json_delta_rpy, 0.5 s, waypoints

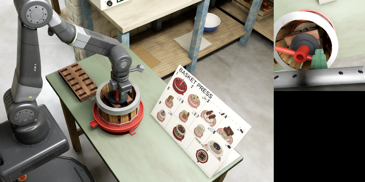R 446 -131 204, 0 1 -100, -14 -99 -1, 0. Base. Camera -5 -865 1210, 39 54 -75, 82 -58 1

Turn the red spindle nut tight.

{"arm": {"position": {"x": -38.3, "y": 66.7, "z": -0.6}, "rotation": {"roll": -0.2, "pitch": 0.1, "yaw": 0.0}}, "base": {"forward": -0.1, "left": -0.1, "turn_left": 0.0}}
